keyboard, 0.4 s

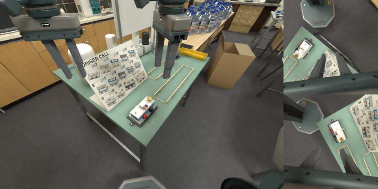R 74 216 346, 0 100 0, -27 0 96, 68. L -228 216 315, 0 100 0, -98 0 -19, 36. Base. Camera 1334, 0 71 70, 100 0 0

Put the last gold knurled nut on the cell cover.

B 54 90 -3.8
